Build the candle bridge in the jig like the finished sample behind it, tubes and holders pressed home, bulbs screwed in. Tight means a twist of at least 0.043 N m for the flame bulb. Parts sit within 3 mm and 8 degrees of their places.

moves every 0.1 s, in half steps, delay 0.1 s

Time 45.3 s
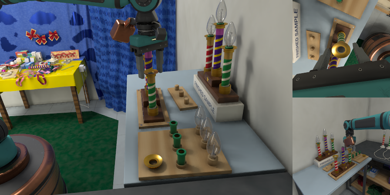C527 R501565423500600500420500440063

R498496502
R498480502
R500462498
R502444484
R505438466
R512460441
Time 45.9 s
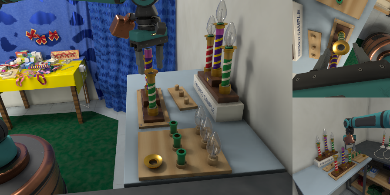C527 R501560422500600500420501440063

R516490419
R520526400
R518550387
R512564383
R504572382
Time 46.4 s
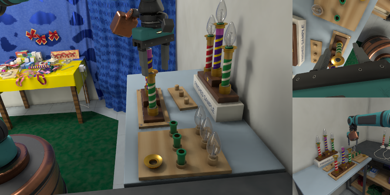C527 R505559405500600501420501440063

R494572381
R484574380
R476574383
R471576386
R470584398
